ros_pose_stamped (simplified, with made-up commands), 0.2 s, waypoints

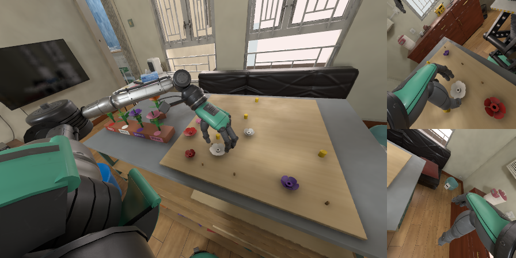R 482 -323 1134, 0 0 -100, 100 0 0, 96, tips 15 -12 123, 21 106 124, 4 106 125, -13 107 122, -28 104 102. L 399 251 902, 1 -6 -100, -11 99 -6, 58, tips 15 -10 125, 24 -83 125, 6 -84 126, -10 -40 66, -22 -39 59. Base. Head 45 30. Camera 166 64 1215, 48 61 -62, 69 -71 -16
right_pose: {position: {x: 0.4820, y: -0.3227, z: 1.1341}, orientation: {x: -0.707, y: -0.707, z: 0.000, w: 0.000}}
right_gripper: {position: 0.0960}
right_thumb: {thumb_x: 0.0149, thumb_y: -0.0120, thumb_z: 0.1231}
right_index: {index_x: 0.0211, index_y: 0.1056, index_z: 0.1242}
right_middle: {middle_x: 0.0039, middle_y: 0.1063, middle_z: 0.1253}
right_ring: {ring_x: -0.0125, ring_y: 0.1067, ring_z: 0.1216}
right_little: {little_x: -0.0281, little_y: 0.1044, little_z: 0.1022}
left_pose: {position: {x: 0.3992, y: 0.2511, z: 0.9020}, orientation: {x: -0.054, y: 0.998, z: -0.028, w: 0.005}}
left_gripper: {position: 0.0580}
left_thumb: {thumb_x: 0.0150, thumb_y: -0.0104, thumb_z: 0.1247}
left_index: {index_x: 0.0236, index_y: -0.0831, index_z: 0.1254}
left_middle: {middle_x: 0.0061, middle_y: -0.0837, middle_z: 0.1256}
left_ring: {ring_x: -0.0102, ring_y: -0.0403, ring_z: 0.0660}
left_little: {little_x: -0.0218, little_y: -0.0390, little_z: 0.0592}
base: {forward: 0.0000, left: 0.0000, turn_left: 0.000}
head: {pan: 0.784, tilt: 0.518}

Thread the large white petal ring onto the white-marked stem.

right_pose: {position: {x: 0.4821, y: -0.3229, z: 1.1342}, orientation: {x: -0.707, y: -0.707, z: 0.000, w: 0.000}}
left_pose: {position: {x: 0.3994, y: 0.2511, z: 0.8977}, orientation: {x: -0.056, y: 0.998, z: -0.029, w: 0.007}}
left_gripper: {position: 0.0581}
left_thumb: {thumb_x: 0.0143, thumb_y: -0.0104, thumb_z: 0.1247}
left_index: {index_x: 0.0236, index_y: -0.0826, index_z: 0.1255}
left_middle: {middle_x: 0.0061, middle_y: -0.0840, middle_z: 0.1257}
left_ring: {ring_x: -0.0103, ring_y: -0.0404, ring_z: 0.0654}
left_little: {little_x: -0.0215, little_y: -0.0390, little_z: 0.0592}
